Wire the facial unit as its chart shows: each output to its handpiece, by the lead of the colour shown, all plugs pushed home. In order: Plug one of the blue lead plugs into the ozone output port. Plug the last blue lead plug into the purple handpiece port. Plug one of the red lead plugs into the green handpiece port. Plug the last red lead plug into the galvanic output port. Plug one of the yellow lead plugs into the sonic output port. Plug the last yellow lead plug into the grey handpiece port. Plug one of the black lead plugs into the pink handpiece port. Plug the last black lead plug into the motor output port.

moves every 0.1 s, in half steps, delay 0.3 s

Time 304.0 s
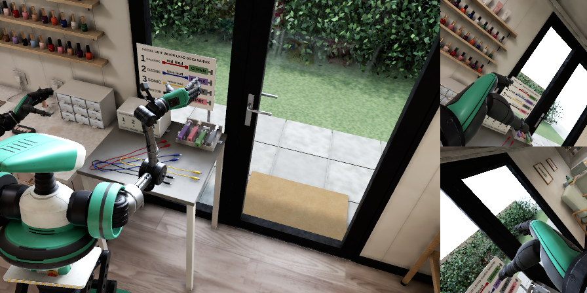C540 R474684558509504600597478492096t515488623i521606624m504606625r487607622l472604602e446772526 L335724574598503519516540410096t515512623i521394624m504394625r487393622l472396602e277809505

hold
R499494498 L499494498
R500482496e479482502 L500482496e493482494
R500468494502500499500e465470499 L500468496502500499500e490464487
R499456492e461458494 L500456494e491450484
R500450494e465450495 L498450494e492446490
R499448496e470446495 L499446498e493444494
R500456500e475454491 L501454502e496448491
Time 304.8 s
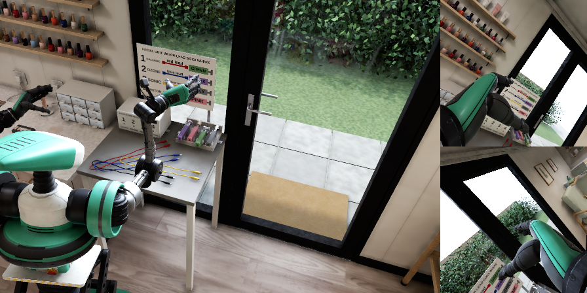C540 R474679558509504600597478492096t515488623i521606624m504606625r487607622l472604602e442768526 L335719573598502519516541410096t515512623i521394624m504394625r487393622l472396602e276805504

R499460503e478460487 L501460502e497452488
R501460502e480460489 L500462500e499454487
R500460500e480460489 L500460500e498454490
R500460500e480460489 L500460500e498454490
R501460502e481460490 L500462500e498454490
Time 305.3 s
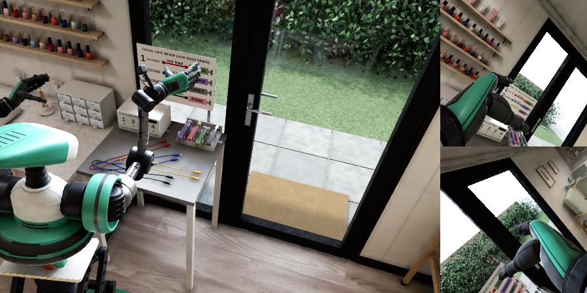C540 R474666557509504600597478492096t515488623i521606624m504606625r487607622l472604602e434755524 L334706573598502519516541410096t515512623i521394624m504394625r487393622l472396602e275790502

R501462502e483460490 L500462500e498454490
R499462503e481460490 L501462502e499454492
R501462502e481460490 L501462502e499454492
R501462502e479458491 L501462502e497454493
R499464503e477458492 L499462503e497454493
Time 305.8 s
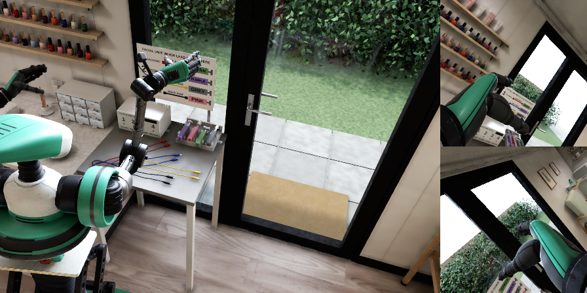C540 R474655557509504600597478492096t515488623i521606624m504606625r487607622l472604602e429744521 L334695573598502519516541410096t515512623i521394624m504394625r487393622l472396602e274778499

R500470504e475464491 L499470503498500501500e499460487
R500482504498500501500e475474491 L501484502e498470486
Re479488496
R501502502
hold
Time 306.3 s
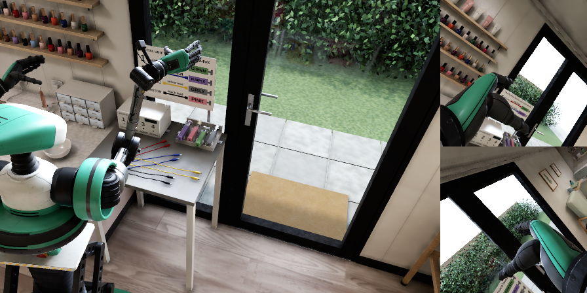C540 R474646558509504600597478492096t515488623i521606624m504606625r487607622l472604602e423733519 L334686573598502519516540410096t515512623i521394624m504394625r487393622l472396602e274766497

hold
L500496500
B500500499
L499498498 B503499494
R499498498 B507498485
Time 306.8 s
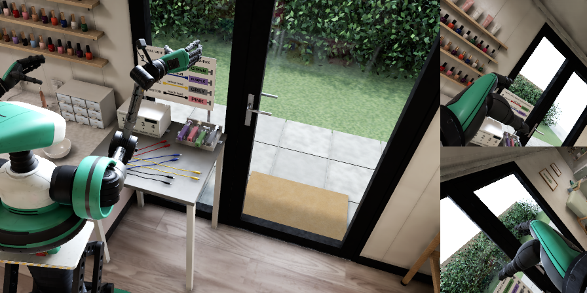C540 R474646559509505600597478493096t515488623i521606624m504606625r487607622l472604602e421732518 L335687574598503519516540410096t515512623i521394624m504394625r487393622l472396602e273764496

B512497475
B516495465
B520493456
B524492448
B527491441
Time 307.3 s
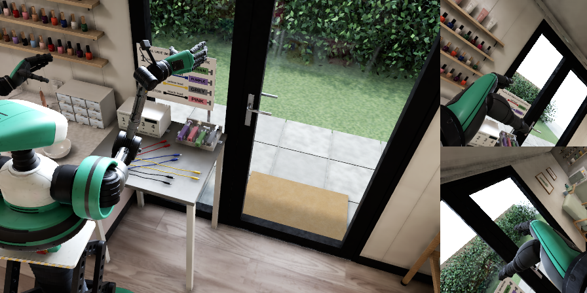C540 R481646555514504599597478487096t515488623i521606624m504606625r487607622l472604602e425732519 L343686578599502513511540409096t515512623i521394624m504394625r487393622l472396602e277764502

B530490435
B533489429
B535488424
B536487421
B537487419
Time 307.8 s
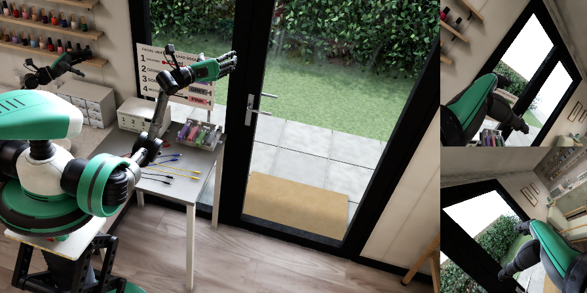C540 R508646541535505594592478467096t515488623i521606624m504606625r487607622l472604602e444732518 L378686594600502492491540409096t515512623i521394624m504394625r487393622l472396602e296764531

B537487418
B537486419
B536487420
B535488423
B533489427
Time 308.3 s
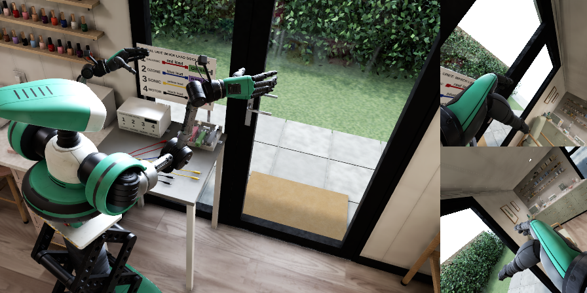C540 R541646513561505579578478441096t515488623i521606624m504606625r487607622l472604602e472732509 L432686602593502462465540416096t515512623i521394624m504394625r487393622l472396602e334764566

B531489433
B528490439
B525492446
B521493454
B518495463
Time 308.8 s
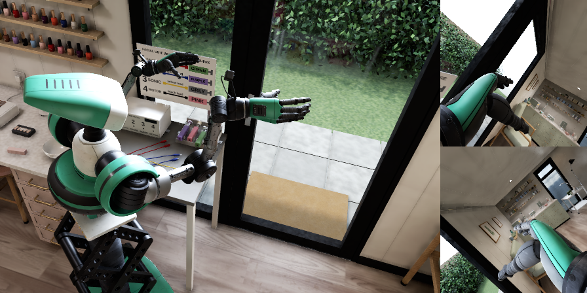C540 R562646480580505560559478422096t515488623i521606624m504606625r487607622l472604602e494732494 L481687594579503439443540428096t515512623i521394624m504394625r487393622l472396602e378764587

B513496472
B508498481
B504499491
hold
hold
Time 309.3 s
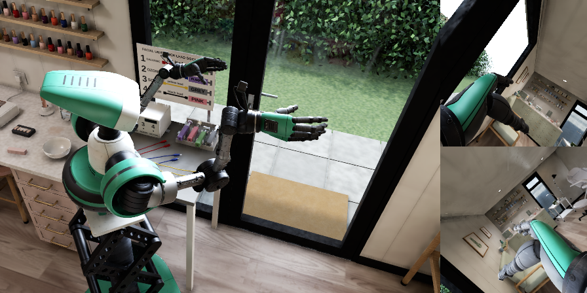C540 R569646460588505547547478415096t515488623i521606624m504606625r487607622l472604602e505732483 L505687585569503428433540437096t515512623i521394624m504394625r487393622l472396602e405764593

hold
hold
hold
hold
hold
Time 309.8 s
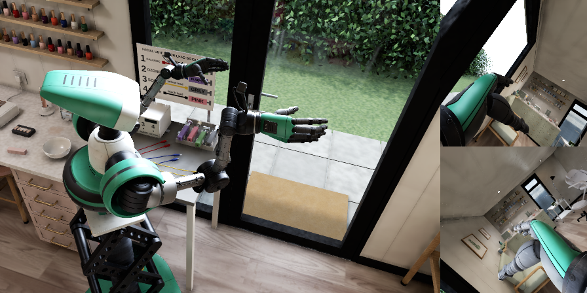C540 R568646459588505546546478414096t515488623i521606624m504606625r487607622l472604602e506732482 L506686584569502427433540438096t515512623i521394624m504394625r487393622l472396602e407764594

hold
E513508
E538523
E572544
E604563
